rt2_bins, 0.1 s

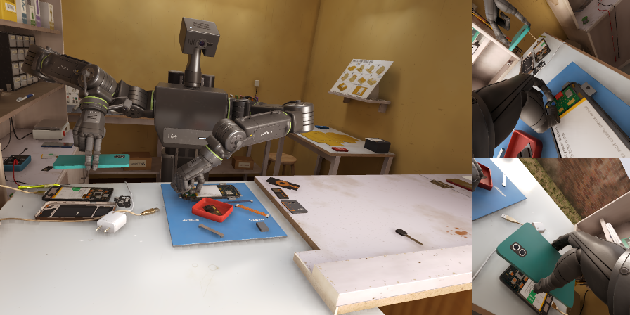R 519 -239 103, 2 -8 -100, 99 14 1, 72, tips 12 -2 105, 19 82 105, 5 82 106, -9 36 47, -19 35 43. L 511 -8 11, 0 0 -100, -15 99 0, 3, tips 14 -28 90, 17 -51 91, 6 -37 54, -8 -35 47, -19 -35 44. Base. Camera 1260 -37 375, -93 19 -31, 16 98 12

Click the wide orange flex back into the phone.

0 128 128 128 128 128 128 75 128 128 128 128 128 128 128 128 128 128 128 128 128 128 128 131 133 133 128 128 133 236 128 128 128 128 128 128 128 127 129 128 128 128 127 127 128 128 128 128
